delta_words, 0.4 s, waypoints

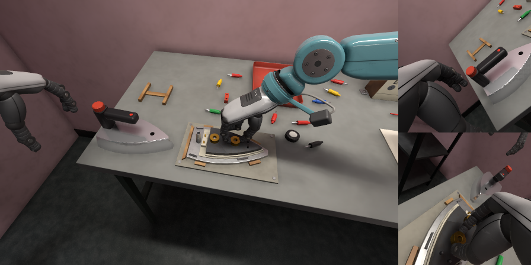R 86 356 271, 1 100 -1, -100 1 4, 8, tips 14 31 124, 16 62 125, 7 44 66. L -279 267 239, 0 100 0, -19 0 -98, 84, tips 15 3 124, 24 -96 125, 7 -97 125. Base. Camera 1204, 0 77 63, 100 0 0

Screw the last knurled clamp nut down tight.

R right 1 down 1 near 1 cw 32 close 8t504515496i502485495m500500497 L right 0 open 1t500501500i500500500m500500500 B500500500
